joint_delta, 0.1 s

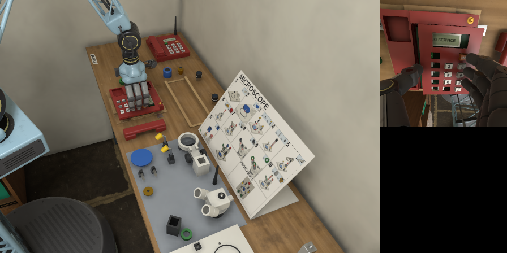R joints -24 38 -25 124 37 26 82, 590 25 67, 0 0 -100, -38 -92 0, 81, tips 0 -54 176, 30 51 178, 0 51 178, -30 51 178. Torso joints 492. Base. Camera 21 -802 933, 51 46 -72, 70 -71 5

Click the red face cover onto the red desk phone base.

R502501501500501498498501t500499500i500500500m500500500r500500500 B500500500
